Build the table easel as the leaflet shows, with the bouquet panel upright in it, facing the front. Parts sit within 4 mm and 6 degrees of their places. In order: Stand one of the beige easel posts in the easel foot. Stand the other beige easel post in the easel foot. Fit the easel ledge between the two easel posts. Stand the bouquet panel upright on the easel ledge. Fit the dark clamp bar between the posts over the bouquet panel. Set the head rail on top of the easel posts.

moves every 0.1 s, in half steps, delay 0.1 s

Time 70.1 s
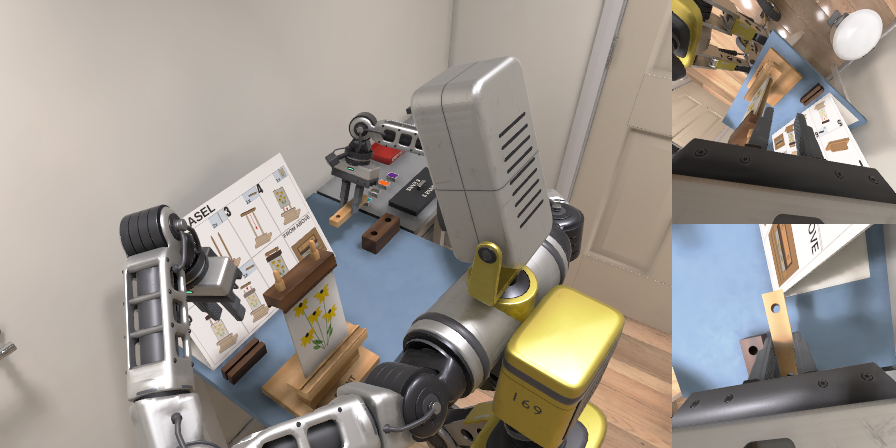C539 R495697507480594473420500560025e574661503 L450651383522595522404518521030e455633309

R490418434498500499500
R485424427496500498500
R484430425497500497500
R481436421497500497500
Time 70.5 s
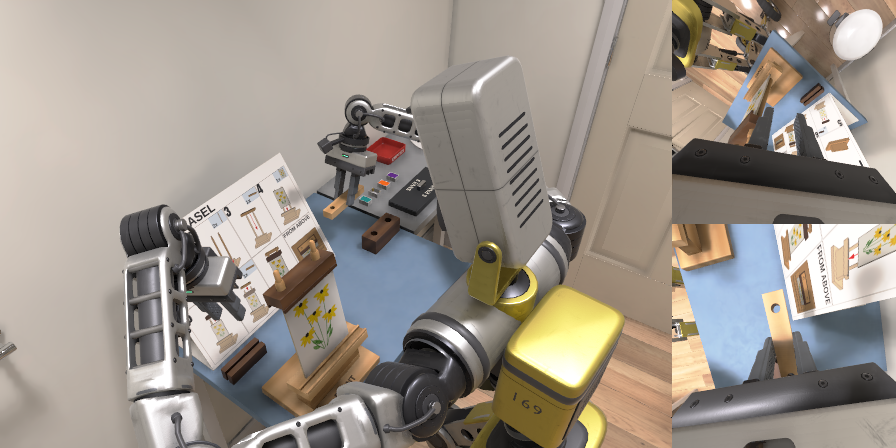C539 R491681491482594471420503560025e570655502 L450651383522595522404518521030e455633309

R478440418497500497500
R475444414497500497500
R475448410497500497500
R475450410497502497500
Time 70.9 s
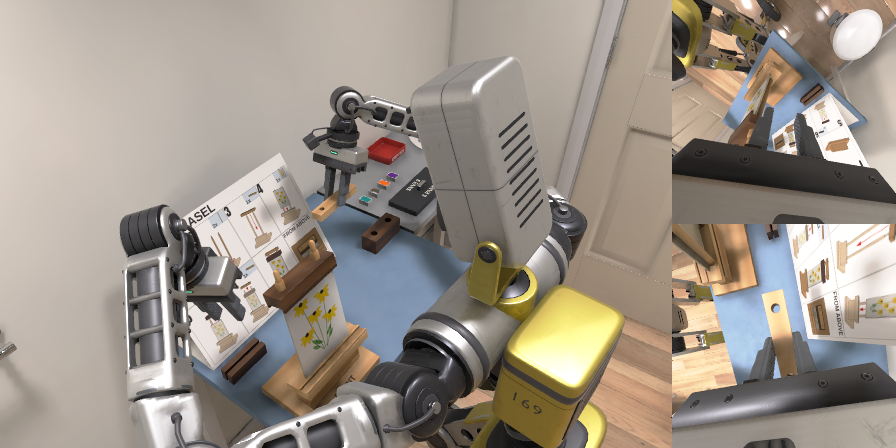C539 R487671475484594470420506560025e561648499 L450651383522595522404518521030e455633309

R474450412495502496500
R474452412
R474452412496500498500
R474450412497500497500
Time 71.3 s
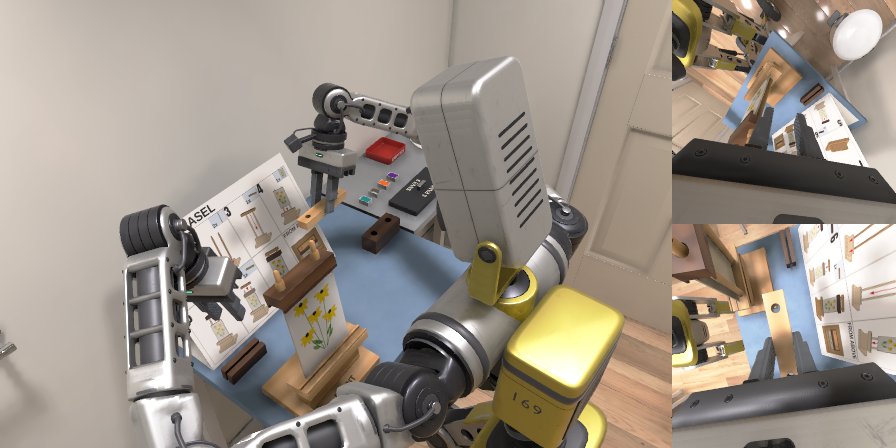C539 R481660456486594468421509560025e551641492 L450651383522595522404518521030e455633309

R474450412497500497500
R474450412497500497500
R474450412496502498500
R474450412495502498500
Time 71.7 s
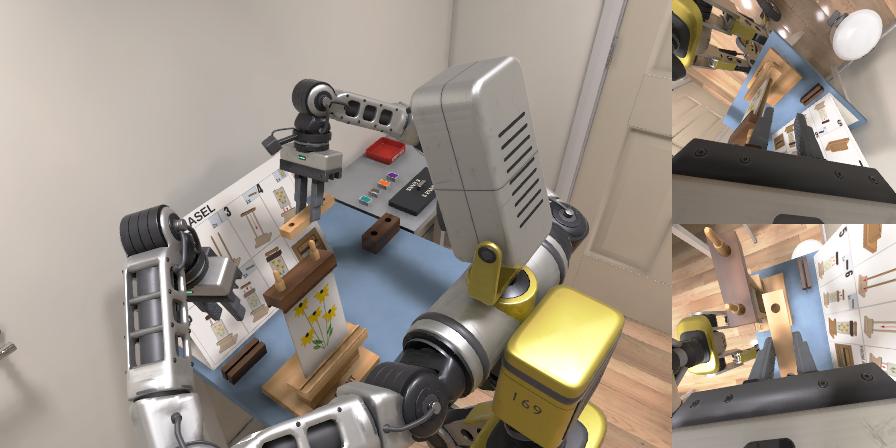C539 R476649436489593466421513560025e540633480 L450651383522595522404518521030e455633309

R476452412495500496500
R481456410497500497500
R487464413
R495492434498500499500
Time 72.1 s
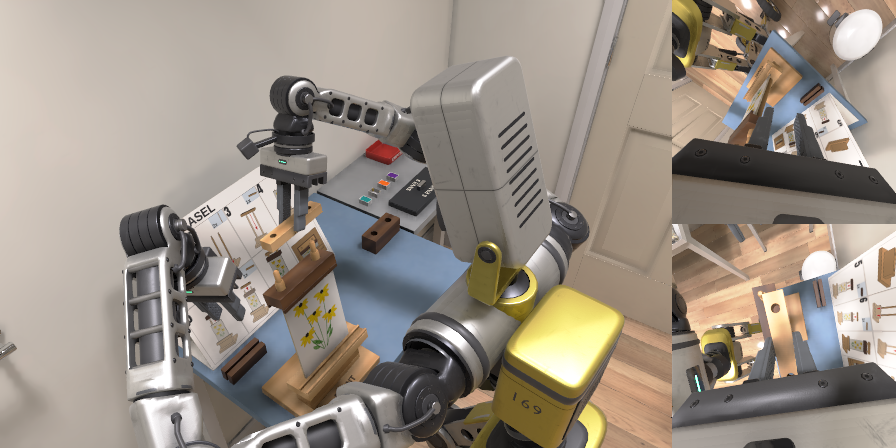C539 R472639415491593464422516560025e532625466 L450651383522595522404518521030e455633309

R502518457496500498500
R504520482
hold
hold
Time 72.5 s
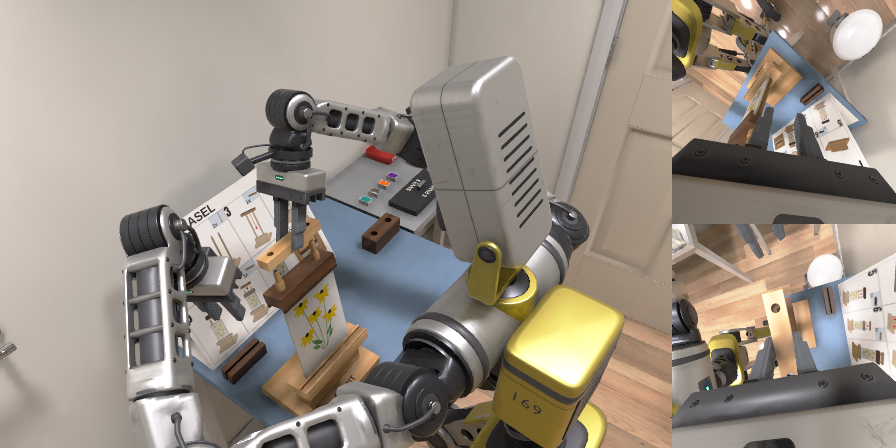C539 R472642411492592462422517560025e530627465 L450651383522595522404518521030e455633309

R500500500
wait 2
R503514497501502498500
R504528495
R503532497
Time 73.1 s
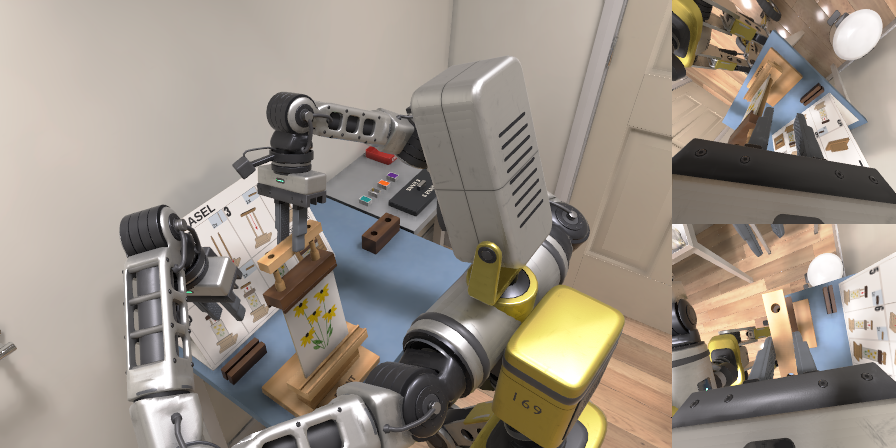C539 R473645411492593463423518561025e530628466 L450651383522595522404518521030e455633309

R503532497
R503530497
R503528497
R503516497
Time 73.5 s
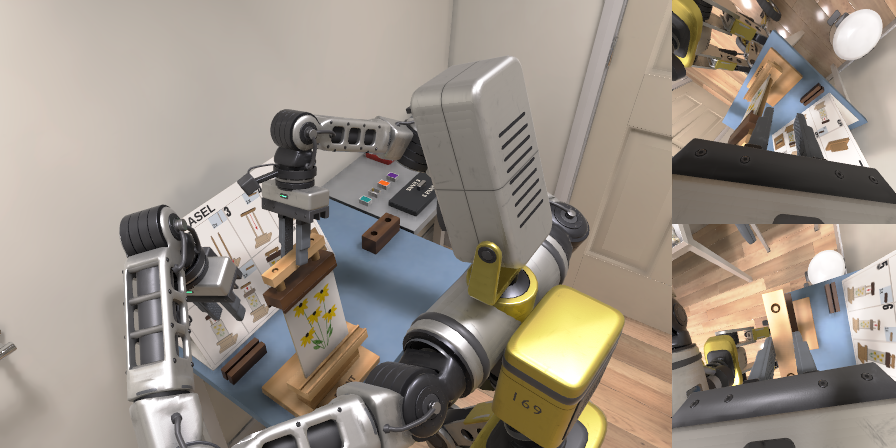C539 R473652410492593463423518561025e530632469 L450651383522595522404518521030e455633309

hold
hold
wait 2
R500504500500498500521
hold
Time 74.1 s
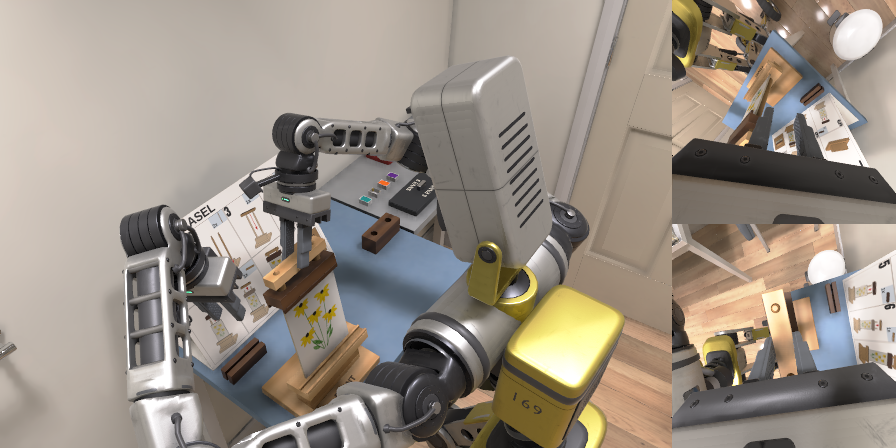C539 R474652410492592463423518561025e531632469 L450651383522595522404518521030e455633309

hold
hold
R501488503
R503470512
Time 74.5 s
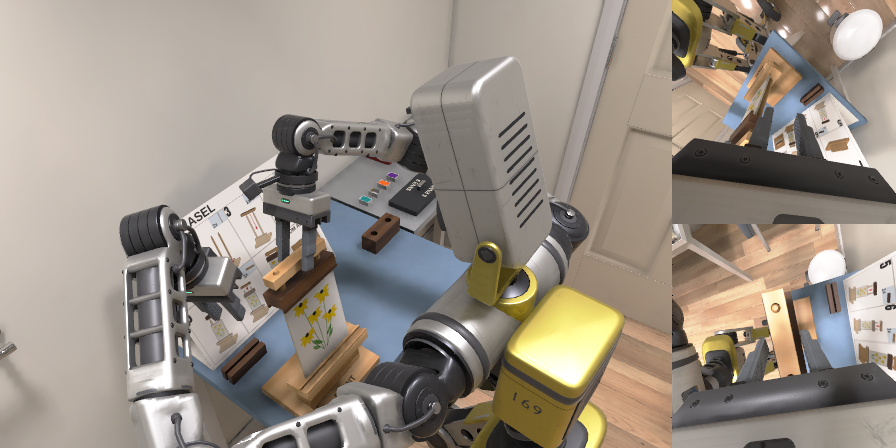C539 R474652410492592463422518560046e531632469 L450651383522595522404518521030e455633309

R511450518
R526436520
R548434515
R569444507
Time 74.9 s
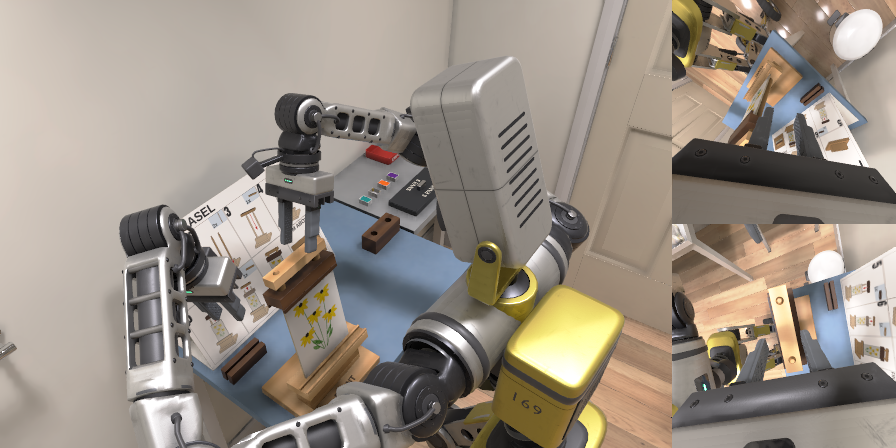C539 R478641414492592463422518560046e534626470 L450651383522595522404518521030e455633309

R576456501
R571464497
R558472498
R542480499
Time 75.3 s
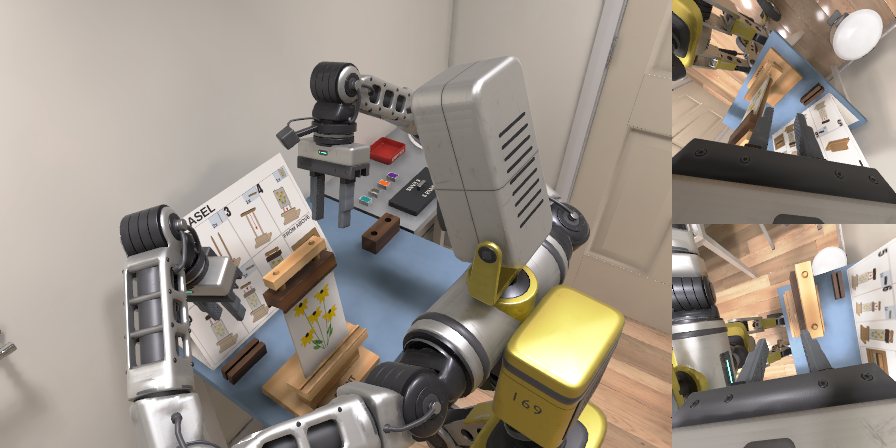C539 R494631414492592463422517560046e541622475 L450651383522595522404518521030e455633309

R525488498e516488507
R512496499
hold
hold
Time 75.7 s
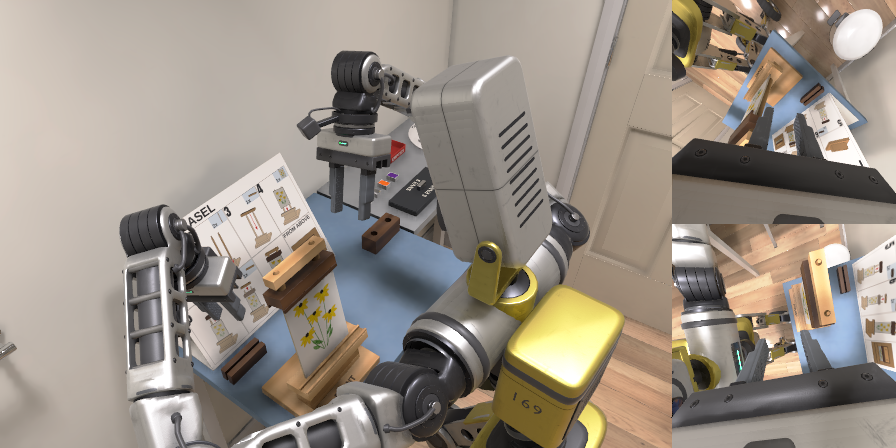C539 R498630414492593463422517560046e543620476 L450651383522595522404518521030e455633309

hold
hold
hold
hold
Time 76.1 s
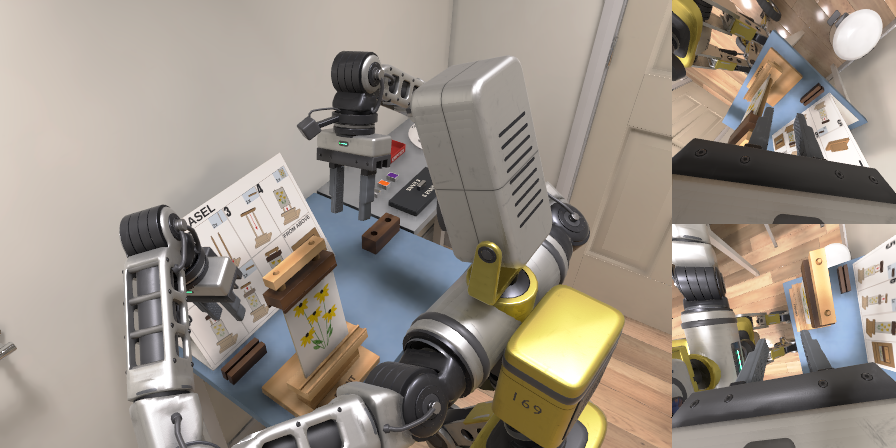C539 R498630414492592463422518560046e543621476 L450651383522595522404518521030e455633309

hold
hold
hold
hold
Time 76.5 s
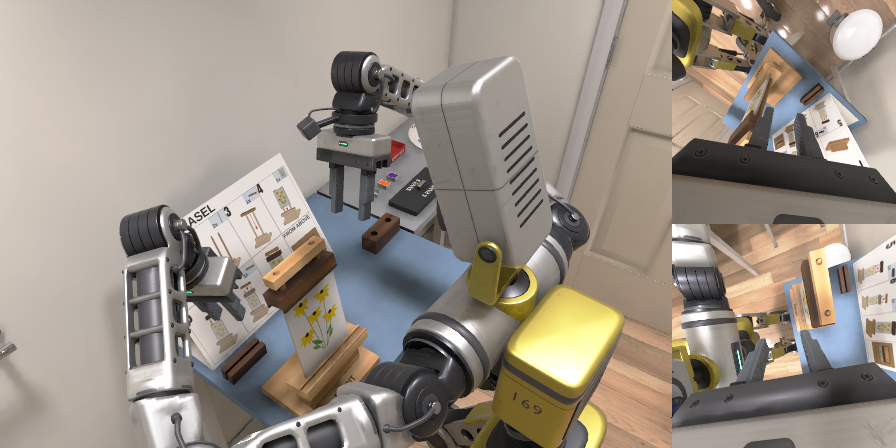C539 R498630414492592463422518560046e543621476 L450651383522595522404518521030e455633309

hold
hold
hold
hold
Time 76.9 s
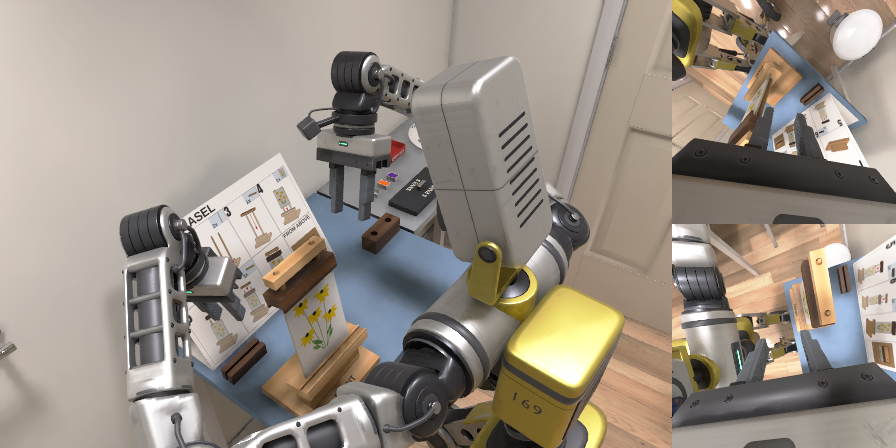C539 R498630414492592463422518560046e543621476 L450651383522595522404518521030e455633309

done
